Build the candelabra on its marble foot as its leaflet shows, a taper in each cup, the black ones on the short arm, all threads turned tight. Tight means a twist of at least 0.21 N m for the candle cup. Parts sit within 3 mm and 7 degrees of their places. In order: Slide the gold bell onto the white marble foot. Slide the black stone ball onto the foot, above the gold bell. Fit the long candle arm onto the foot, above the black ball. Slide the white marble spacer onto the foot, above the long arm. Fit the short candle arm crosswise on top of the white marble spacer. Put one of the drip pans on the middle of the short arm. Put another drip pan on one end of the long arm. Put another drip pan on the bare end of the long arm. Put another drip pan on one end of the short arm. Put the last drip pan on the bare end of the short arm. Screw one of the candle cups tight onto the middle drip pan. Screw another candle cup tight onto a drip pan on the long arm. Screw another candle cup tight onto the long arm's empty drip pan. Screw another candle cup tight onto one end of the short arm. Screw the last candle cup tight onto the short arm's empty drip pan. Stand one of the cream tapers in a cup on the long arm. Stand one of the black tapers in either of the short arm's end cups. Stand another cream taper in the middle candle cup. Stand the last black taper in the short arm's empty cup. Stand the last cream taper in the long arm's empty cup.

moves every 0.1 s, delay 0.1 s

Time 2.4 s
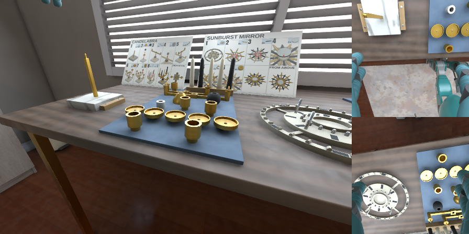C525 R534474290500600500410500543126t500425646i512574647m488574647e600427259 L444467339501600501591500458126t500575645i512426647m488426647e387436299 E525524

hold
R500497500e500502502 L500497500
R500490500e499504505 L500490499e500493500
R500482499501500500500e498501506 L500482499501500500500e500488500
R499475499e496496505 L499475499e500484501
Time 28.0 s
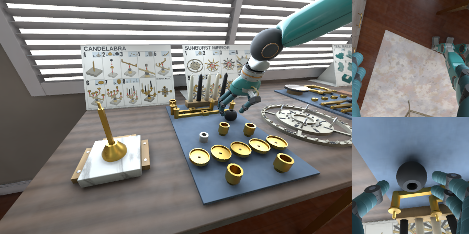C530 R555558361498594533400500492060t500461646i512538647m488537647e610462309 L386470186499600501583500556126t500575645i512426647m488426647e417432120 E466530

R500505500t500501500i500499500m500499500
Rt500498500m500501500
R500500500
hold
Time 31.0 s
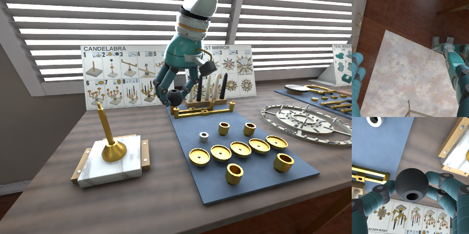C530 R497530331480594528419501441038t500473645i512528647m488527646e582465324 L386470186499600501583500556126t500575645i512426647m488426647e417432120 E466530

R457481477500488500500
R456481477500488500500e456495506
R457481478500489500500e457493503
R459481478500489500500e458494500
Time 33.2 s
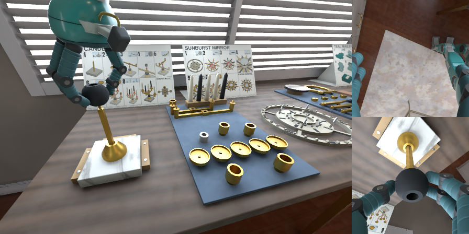C530 R461522312473595515444497417038t500473645i512528647m488527646e547467327 L386470186499600501583500556126t500575645i512426647m488426647e417432120 E466530

R500515500
R500519500
R500522500
R500523499
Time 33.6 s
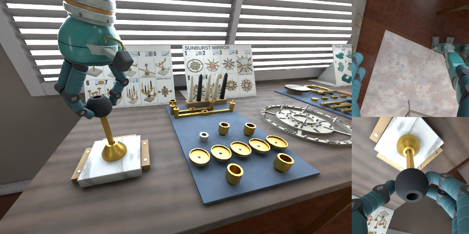C530 R461529312473595515444497417038t500473645i512528647m488527646e547471327 L386470186499600501583500556126t500575645i512426647m488426647e417432120 E466530

R500523499
R500523500
R500524500
R501523500
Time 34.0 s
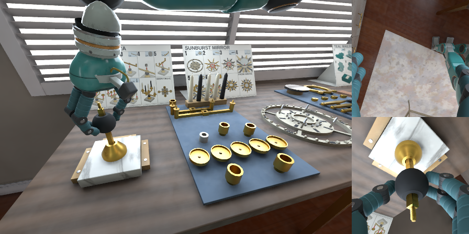C530 R461539312473595515444497417038t500473645i512528647m488527646e547477326 L386470186499600501583500556126t500575645i512426647m488426647e417432120 E466530

R500519500
R500514500
hold
R500501500
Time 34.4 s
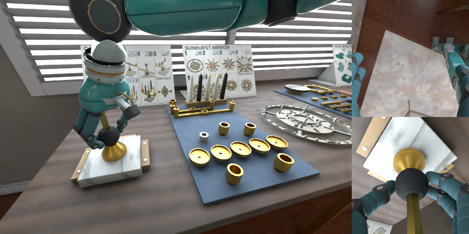C530 R461548312473595515444497417038t500473645i512528647m488527646e547481325 L386470186499600501583500556126t500575645i512426647m488426647e417432120 E466530

R500500500
hold
Rt500518494i500484495m500486496
Rt500506499i500494499m500495499
Rt500499500i500501500m500501500
Rt500498500i500502500m500502500
Rt500497500i500503500m500503500
Rt500496500i500504500m500504500
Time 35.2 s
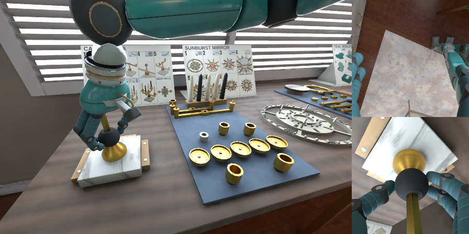C530 R461548312473595515444497417042t500470645i512530647m488529647e547482325 L386470186499600501583500556126t500575645i512426647m488426647e417432120 E466530

Rt500493500i500507500m500508500
Ri500505500m500506500
hold
hold
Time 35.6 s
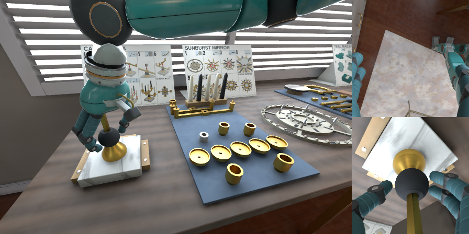C530 R461548312473595515444497417054t500464645i512536647m488535647e547482325 L386470186499600501583500556126t500575645i512426647m488426647e417432120 E466530

hold
R500499500
R500496500
R500490500
R500484500
